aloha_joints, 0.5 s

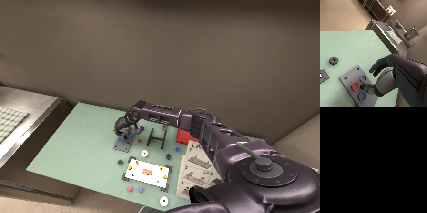R joints 42 26 -63 75 67 -48 -31, 507 -24 111, 0 0 -100, 42 91 0, 28, tips 13 19 104, 20 60 106, 5 60 105, -8 34 55, -18 33 50. Torso joints 862. Base. Camera 120 -35 757, 56 -27 -78, -44 -90 0
[0.738, 0.450, -1.105, 1.314, 1.173, -0.832, -0.546, 0.35, 0.013, 0.019, 0.104, 0.020, 0.060, 0.106, 0.005, 0.060, 0.105, -0.008, 0.034, 0.055, -0.018, 0.033, 0.050, 0.862, 0.000, 0.000, 0.000]

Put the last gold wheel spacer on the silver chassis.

[0.589, 0.800, -1.030, 1.537, 1.400, -0.816, -0.801, 0.35, 0.013, 0.019, 0.104, 0.020, 0.060, 0.106, 0.005, 0.060, 0.105, -0.008, 0.034, 0.055, -0.018, 0.033, 0.050, 0.862, 0.000, 0.000, 0.000]
